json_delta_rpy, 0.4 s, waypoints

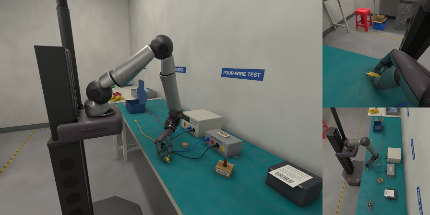R 321 -195 20, 0 -55 -83, -100 0 0, 1, tips 15 35 124, 16 57 126, 6 44 67, -10 40 59, -21 40 53. Base. Camera 46 -779 444, 38 89 -27, 92 -39 1

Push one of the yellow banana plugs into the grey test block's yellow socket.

{"arm": {"position": {"x": 0.3, "y": -3.1, "z": 17.6}, "thumb": {"thumb_x": 1.1, "thumb_y": 9.5, "thumb_z": -2.8}, "index": {"index_x": 1.1, "index_y": -8.6, "index_z": -2.9}, "middle": {"middle_x": 0.0, "middle_y": 0.1, "middle_z": -4.3}, "ring": {"ring_x": -1.0, "ring_y": 1.7, "ring_z": -2.2}, "little": {"little_x": -0.1, "little_y": 1.1, "little_z": -1.8}}}
